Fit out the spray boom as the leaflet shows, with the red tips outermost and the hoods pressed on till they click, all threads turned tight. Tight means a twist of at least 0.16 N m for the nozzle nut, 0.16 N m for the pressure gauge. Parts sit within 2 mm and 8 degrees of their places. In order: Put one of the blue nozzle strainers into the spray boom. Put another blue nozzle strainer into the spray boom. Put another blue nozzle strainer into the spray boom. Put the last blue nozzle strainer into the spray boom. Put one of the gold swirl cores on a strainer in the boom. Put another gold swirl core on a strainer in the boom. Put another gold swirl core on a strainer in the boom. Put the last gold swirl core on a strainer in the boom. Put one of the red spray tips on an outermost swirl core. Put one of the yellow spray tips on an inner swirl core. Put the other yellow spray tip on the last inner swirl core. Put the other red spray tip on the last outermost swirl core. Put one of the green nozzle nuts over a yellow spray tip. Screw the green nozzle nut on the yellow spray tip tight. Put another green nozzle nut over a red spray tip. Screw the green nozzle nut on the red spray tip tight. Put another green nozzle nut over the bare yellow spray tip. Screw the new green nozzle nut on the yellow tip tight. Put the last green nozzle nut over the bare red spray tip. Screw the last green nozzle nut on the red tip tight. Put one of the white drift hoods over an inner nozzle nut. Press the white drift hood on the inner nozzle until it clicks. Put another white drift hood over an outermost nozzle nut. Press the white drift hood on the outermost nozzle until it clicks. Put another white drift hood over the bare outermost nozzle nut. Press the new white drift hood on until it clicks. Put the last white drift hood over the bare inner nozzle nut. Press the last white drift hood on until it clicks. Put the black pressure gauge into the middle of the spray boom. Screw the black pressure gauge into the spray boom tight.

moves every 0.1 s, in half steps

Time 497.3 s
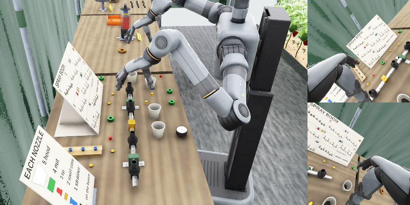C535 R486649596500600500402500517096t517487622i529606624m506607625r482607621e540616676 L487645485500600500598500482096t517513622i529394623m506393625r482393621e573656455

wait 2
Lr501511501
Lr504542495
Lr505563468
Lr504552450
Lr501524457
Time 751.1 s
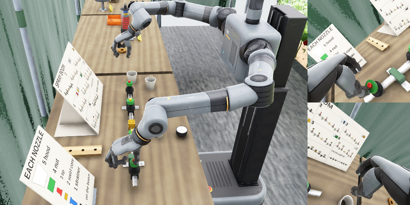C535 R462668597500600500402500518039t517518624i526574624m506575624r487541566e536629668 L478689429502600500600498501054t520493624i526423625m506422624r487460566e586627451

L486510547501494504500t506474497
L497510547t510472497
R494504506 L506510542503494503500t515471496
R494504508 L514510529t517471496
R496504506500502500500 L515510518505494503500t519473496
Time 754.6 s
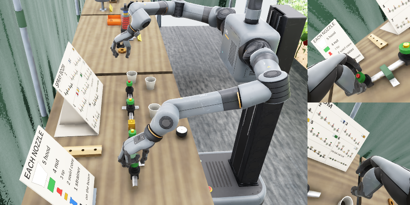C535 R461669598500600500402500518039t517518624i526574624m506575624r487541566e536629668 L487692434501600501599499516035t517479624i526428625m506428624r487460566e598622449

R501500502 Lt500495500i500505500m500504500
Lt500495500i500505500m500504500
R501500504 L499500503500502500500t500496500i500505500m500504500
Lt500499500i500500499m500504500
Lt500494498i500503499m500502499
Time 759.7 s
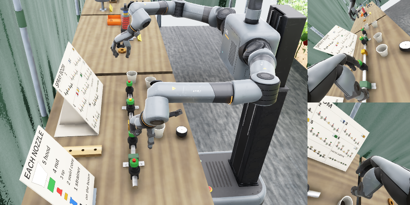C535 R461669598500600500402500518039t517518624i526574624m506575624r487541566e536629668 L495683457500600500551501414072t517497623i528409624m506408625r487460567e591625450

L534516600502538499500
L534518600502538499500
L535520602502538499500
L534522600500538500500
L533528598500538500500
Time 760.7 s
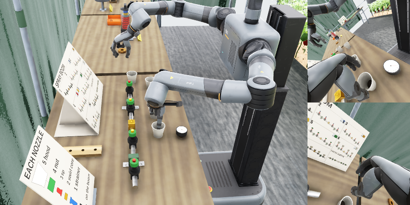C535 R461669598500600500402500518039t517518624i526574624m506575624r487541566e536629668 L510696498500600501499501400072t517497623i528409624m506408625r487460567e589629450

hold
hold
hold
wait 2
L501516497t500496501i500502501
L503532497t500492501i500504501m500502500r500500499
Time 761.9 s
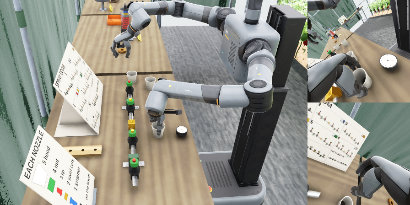C535 R461669598500600500402500518039t517518624i526574624m506575624r487541566e536629668 L510705498500600501500501400061t517490624i527413625m506412625r487460566e588632450

Lr500500501
Lt500498500i500502500m500503500
Lt500496500i499505500m500505500
Lt500495500m500505500
Lt500496500i500505500m500505500
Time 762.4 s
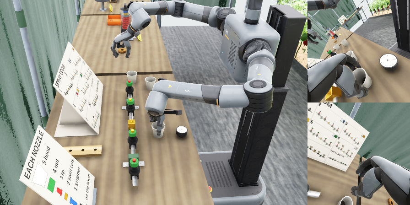C535 R461669598500600500402500518039t517518624i526574624m506575624r487541566e536629668 L510705498500600501500501400057t517490624i527417625m506416625r487460567e588632450

Lt500496500i500505500m500505500
Lt500496500i500505500m500505500
Lt500496500i500505500m500505500
Lt500501500i500501500m500501500
Lt500495500i500501500m500502500r500500499
Lt500489499i500503500m500504499r500500497
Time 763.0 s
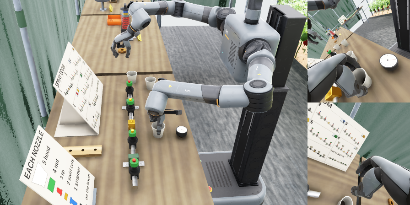C535 R461669598500600500402500518039t517518624i526574624m506575624r487541566e536629668 L510705498500600501500501400050t517488624i526422625m506421625r487460567e588632450

Lt501486498i500505499m500506498
Li500506499r500500497
Lt501487498i499508499m500508498r500500497
Lr500500497
Lr500500497
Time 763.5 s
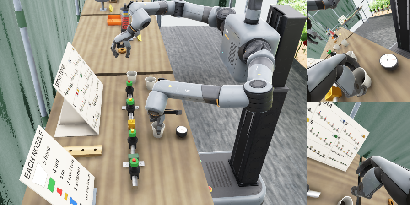C535 R461669598500600500402500518039t517518624i526574624m506575624r487541566e536629668 L510705498500600501500501400047t517485623i526422624m506422624r487460562e588632450

L500498500r500500497
L500490500
L500476500r500499498
L497454497
L493436492500498500500
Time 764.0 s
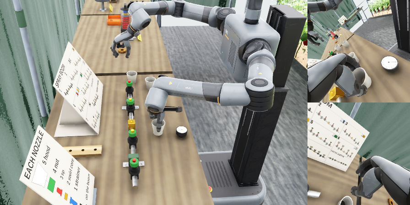C535 R461669598500600500402500518039t517518624i526574624m506575624r487541566e536629668 L509699497500600501500501400047t517485623i526423625m506422624r487459558e588630450

L483426482r500499498
L470420474500496500500
L460426463500494500500e479482507
L453432455500494500500
L447442448499492498500
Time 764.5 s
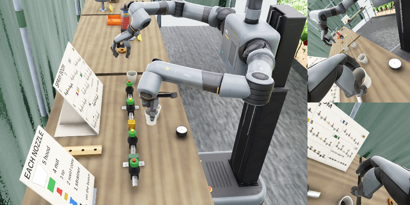C535 R461669598500600500402500518039t517518624i526574624m506575624r487541566e536629668 L501679489500600501504501400047t517485623i526423625m506422624r487458556e585625451

L441452444499492498500
L438464443500492500500
L441478444500492500500
R500500500 L455498456498494501500
L475512475498496501500
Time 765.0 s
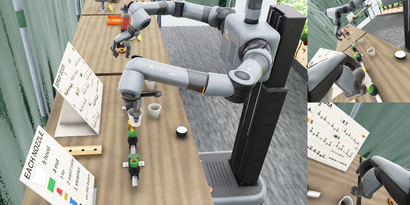C535 R461669598500600500402500518039t517518624i526574624m506575624r487541566e536629668 L485671475500600501511501401047t517485623i526423625m506422624r487458556e571628457

L488514489
L497508497
hold
L502502499
hold
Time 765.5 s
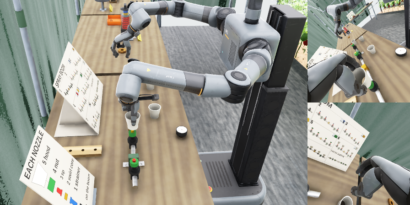C535 R461669598500600500402500518039t517518624i526574624m506575624r487541566e536629668 L484673473500600501512501401047t517485623i526423625m506422624r487458556e570629458

L500500500
hold
hold
L498518501
L496536501
L498544501
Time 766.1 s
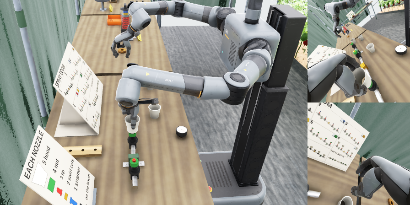C535 R461669598500600500402500518039t517518624i526574624m506575624r487541566e536629668 L483679473500600501512501401047t517485623i526423625m506422624r487458556e569631459

L500540500
L500536500
L500530500e502502499
L500526500e504500499
L500522500
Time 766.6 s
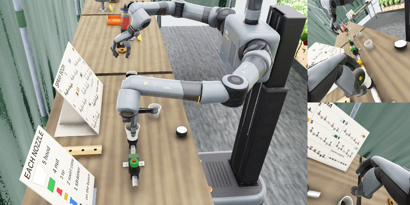C535 R461669598500600500402500518039t517518624i526574624m506575624r487541566e536629668 L483688473500600501512501401047t517485623i526423625m506422624r487458556e569633459

L501514502
L500504500t501490499i500505499m500505499r500499500
Lt500497500i500502500m500502500r500499500
Lt500501500i500499500m500499500r500501500
Lt500501500i500499500r500501500
Lt500501500i500498500m500498500
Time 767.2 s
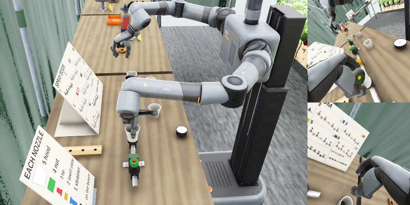C535 R461669598500600500402500518039t517518624i526574624m506575624r487541566e536629668 L483689473500600501512501401050t517487623i526421625m506421625r487458556e569634459

Lt500502500i500497500m500497500
Lt500505500i501494500m500494500r500500502
Lt500505500i501494500m500494500r500501505
Lr500502506
Lr500502506
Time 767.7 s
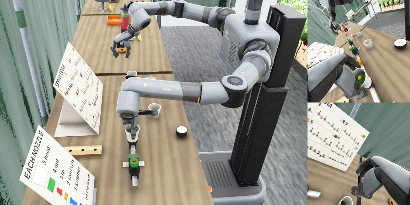C535 R461669598500600500402500518039t517518624i526574624m506575624r487541566e536629668 L483689473500600501512501401061t517492624i527415625m506414625r487459561e569634459

L500498500r500500505
L500486500r500500504
L498474501
L498472501
L498478501
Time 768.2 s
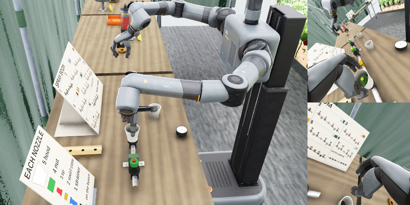C535 R461669598500600500402500518039t517518624i526574624m506575624r487541566e536629668 L483684473500600501512501401063t517493624i527414625m506414625r487460566e569632459

L498488501
hold
hold
Lt500497500i500503500m500503500
Lt500491500i499509500m500508500
Lt500498500i500501500m500501500
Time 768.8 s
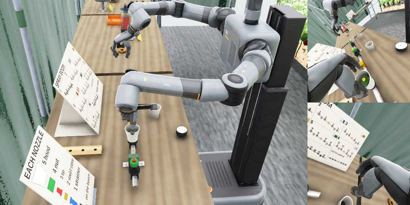C535 R461669598500600500402500518039t517518624i526574624m506575624r487541566e536629668 L482683473500600501512501401056t517490624i527418625m506417625r487460566e568632459

Lt500494500i500503500m500502500r500499499
Lt500497500i500504500m500504500r500499500
Lt500496500m500505500r500500501
Lt500496500i500505500m500505500
Lt500498500i500501500m500501500
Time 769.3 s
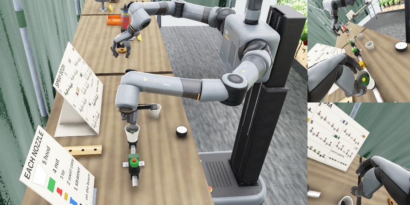C535 R461669598500600500402500518039t517518624i526574624m506575624r487541566e536629668 L482683473500600501512501401045t517484624i526424625m506422625r487460567e568632459

Lt501493499i500503499m500503499r500500498
Lt500501500i500501500m500501500r500500499
Lt500496500i500503500m500503500
Lt500501500i500499500m500501500r500500501
Li500499500
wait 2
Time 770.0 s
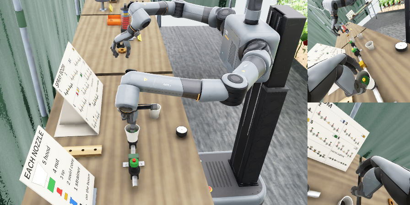C535 R461669598500600500402500518039t517518624i526574624m506575624r487541566e536629668 L482683473500600501512501401040t517481623i526425624m506425624r487460567e568632459

L500508500
L500518500
L500524500
L502528499m500499501
L501536497m500498502
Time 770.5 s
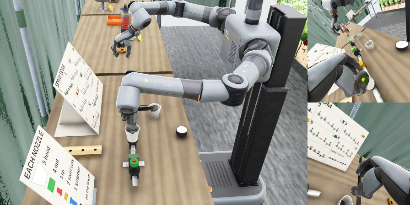C535 R462668598500600500402500518039t517518624i526574624m506575624r487541566e536629668 L482685474499600501512501401040t517483623i526425624m506427622r487460567e568633459

L501542496t500496500i500501500m500498502
L501542496t501491499i500504499m500501501r500500498
L499538496t501486498i500506499m500503501r500500497
L498524494501500496500
L498510494r500500497
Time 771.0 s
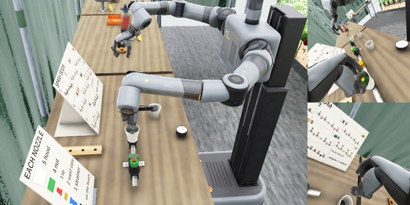C535 R462669598500600500402500518039t517518624i526574624m506575624r487541566e536629668 L482685474499600501512501401038t517482623i526428624m506427622r487460564e569633459

L499498496r500500497
L499488498t501490499i500502500m500502501
L500486500t501493500i500502500m500500501r500500497
Lt500496500i500502500m500498501
Lt500506501i500497501m500496501r500500506
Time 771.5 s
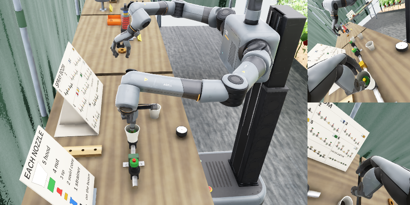C535 R461668598500600500402500518039t517518624i526574624m506575624r487541566e536629668 L482683474500600501512501401031t517475623i526428624m506428624r487460560e569633459

Lr500500506
Li500498500r500500506
hold
L502500499
R502500499
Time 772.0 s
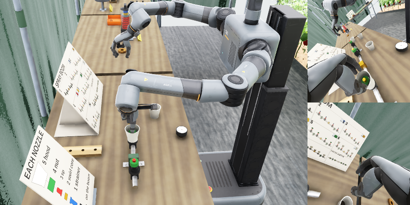C535 R461669598500600500402500518039t517518624i526574624m506575624r487541566e536629668 L482683473500600501512501401040t517481624i526425625m506425625r487460567e569633459

L503498501t500502500i500498500m500498500
L504488507500502500500t500508500i501492500m500492500
L507480521500504500500t500513500i501487500m500487500
L520484552500510500500t500514500i501486500m500486500e516488490
R501500502 L532494582500518500500t500510500e520488489
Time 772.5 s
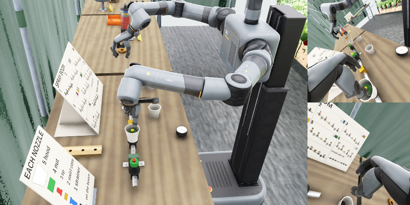C535 R461669598500600500402500518039t517518624i526574624m506575624r487541566e536629668 L486680481500600501506501400067t517494624i527411625m506411625r487460567e571631458

R501500504 L537506595500522500500
L538514599500522500500
L538518599502522499500
L538522599502522499500
L537524597502522499500e489506506
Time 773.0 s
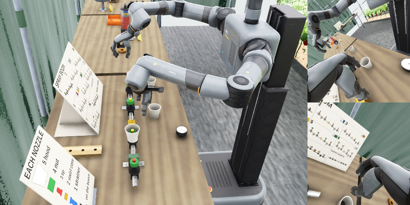C535 R461669598500600500402500518039t517518624i526574624m506575624r487541566e536629669 L496684508500600501485501401073t517498624i528409625m506409625r487460567e573632456

L539528597500520500500
L537532595500520500500
L534536588502520499500
L526536565502514499500
L518532540500508500500
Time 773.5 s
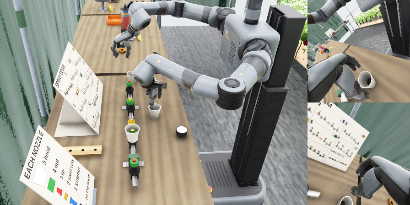C535 R461669598500600500402500518039t517518624i526574624m506575624r487541566e536629668 L505693530501600501469501405073t517498624i528409625m506409625r487460567e568637460

L508522518
L502510506
L500504500
hold
hold
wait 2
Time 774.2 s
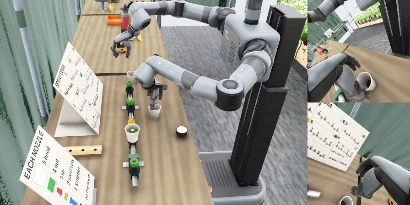C535 R461669598500600500402500518039t517518624i526574624m506575624r487541566e536629668 L506696532500600501468501405073t517498624i528409625m506409625r487460567e567638460

L499516498500502500500t500499500
L499530498t500496500i500502500m500502500r500500499
L500536500t500499500r500499500
L500532500t500499500
L502524499t500493500i500504500m500504500r500500499
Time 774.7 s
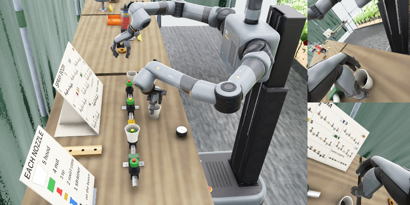C535 R461669598500600500402500518039t517518624i526574624m506575624r487541566e536629668 L506703532501600501468501405069t517496624i527411625m506410625r487459567e567641461

L500512500t500499500i500501500m500501500r500501500
L500504500t500495500i500504500m500503500r500500499
Lt500502500i500499500m500499500r500500501
Lt500499500i500503500m500503500
Lt500497500i500505500m500505500
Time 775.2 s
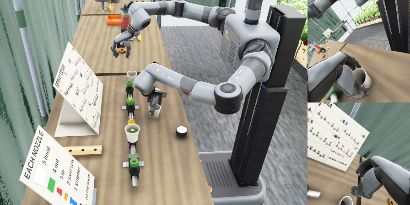C535 R461669598500600500402500518039t517518624i526574624m506575624r487541566e536629669 L506704532500600501468501405062t517492624i527414625m506414625r487460567e567642461

hold
Lt500496500i500505500m500505500
Lt500497500i500505500m500505500
Lt500496500i500505500m500505500
Li500505500m500505500
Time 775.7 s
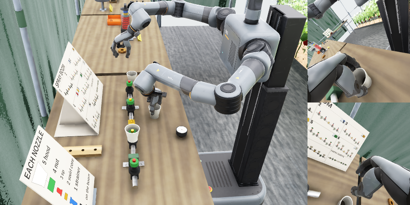C535 R461669598500600500402500518039t517518624i526574624m506575624r487541566e536629668 L506704532500600501468501405050t517488624i526422625m506422625r487460567e567642461

Lt500501500i500501500m500505500
Lt500496500i500501500m500502500r500500499
Lt500490499i500503500m500503499r500500497
Lt501484498i500506499m500504498
Lt501487498m500505498r500500497
Lt501486498i499508499m500508498r500500497
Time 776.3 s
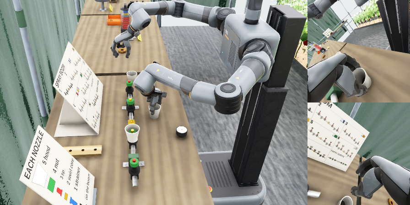C535 R461669598500600500402500518039t517518624i526574624m506575624r487541566e536629668 L506704532500600501468501405047t517486623i526423625m506422624r487460563e567642461

Lr500500497
Lr500500497
L500498500r500500497
L500488500e501488497
L499472496500498500500r500499497
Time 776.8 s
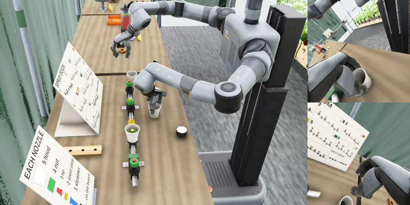C535 R461669598500600500402500518039t517518624i526574624m506575624r487541566e536629669 L506702531500600501468501405047t517486623i526423625m506423624r487460559e567641461

L497450486500494500500
L496434470500490500500
L491428448500484500500r500499499
L487430431502476499500
L485438418502472499500e540460476
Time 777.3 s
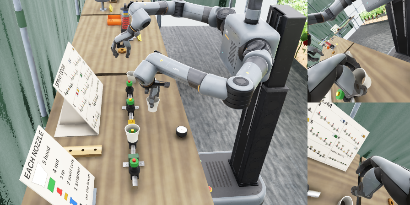C535 R461669598500600500402500518039t517518624i526574624m506575624r487541566e536629669 L503685519500600502483502402047t517486623i526423625m506423624r487458557e573633456

R499500498 L485446412500472500500e540460480
R500500500 L482450411500470500500
L482454411499470498500
L483458406499468498500
L482464405500468500500
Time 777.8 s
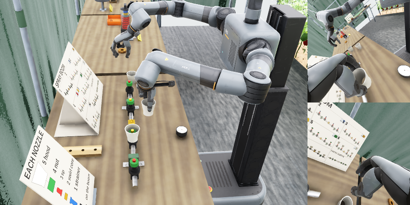C535 R461669598500600500402500518039t517518624i526574624m506575624r487541566e536629668 L498672493500600502512502401047t517486623i526423625m506423624r487458557e583625452

L482466403498468501500
L482468403498468501500
R500500500 L481472401500466500500
L482478403500466500500e508488499
L483482400497466499500e503490501
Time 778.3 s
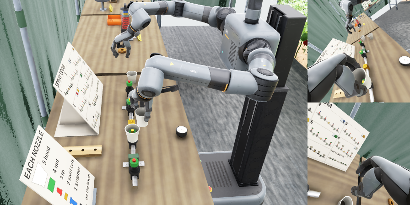C535 R461669598500600500402500518039t517518624i526574624m506575624r487541566e536629668 L493665466500600501542501409047t517486623i526423625m506423624r487458557e588622451

L480484399498466501500e494496502
L481494401500466500500e489500504
L481502401500466500500
L482518405498468501500
L484532417498472501500
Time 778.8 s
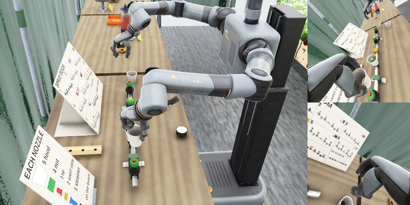C535 R461669598500600500402500518039t517518624i526574624m506575624r487541566e536629668 L488666439500600501568501427047t517486623i526423625m506423624r487458557e584622452

L490540444498482501500
L493540473498492501500
L497528492498496501500
L499514498
hold
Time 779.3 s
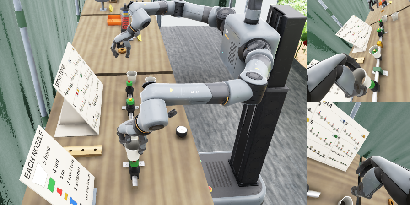C535 R461669598500600500402500518039t517518624i526574624m506575624r487541566e536629668 L486674433500600501573501432047t517486623i526423625m506423624r487458557e581626453

L501500502
hold
hold
hold
L503518501
L505536503
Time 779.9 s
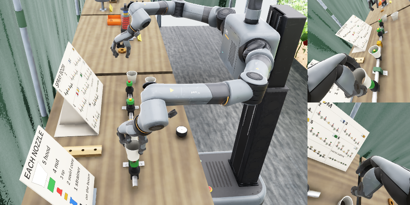C535 R461669598500600500402500518039t517518624i526574624m506575624r487541566e536629668 L486675434500600501573501432047t517486623i526423625m506423624r487458557e582626453

L503544501
L500540500
L500536500
L501530502
L501526502
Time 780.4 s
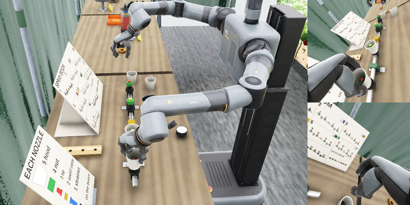C535 R461669598500600500402500518039t517518624i526574624m506575624r487541566e536629668 L487686434500600501573501432047t517486623i526423625m506423624r487458557e582630452

L500524500
L502516499t502486499i499508499m500507499r500499500
Lt502490499i499506499m500505499
L500498500t501497500i500502500m500502500r500500499
Lt499500500i500499500m500499500r500501500
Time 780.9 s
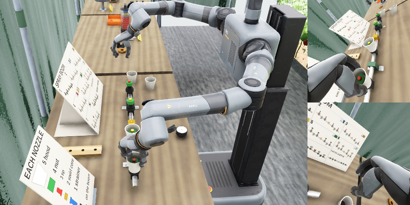C535 R461669598500600500402500518039t517518624i526574624m506575624r487541566e536629668 L487689434500600501573501432048t517487624i526423625m506423624r486457556e582632452

Lt499501500i500499500m500498500
Lt500501500i500498500m500498500
Lt500502500i500498500m500498500
Lt500505500i501493500m500494500r500500502
Lt500505500i501493500m500494500r500501505
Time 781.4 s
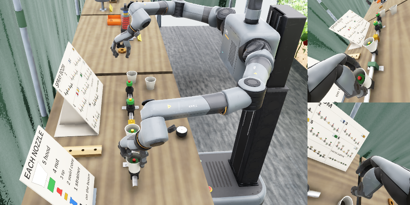C535 R461669598500600500402500518039t517518624i526574624m506575624r487541566e536629668 L487689434500600501573501432055t517490624i527419625m506419625r487458557e582632452

Lt500503500m500495500r500501507
Lr500502506
L500498500r500501505
L500486500r500500503
L499474498
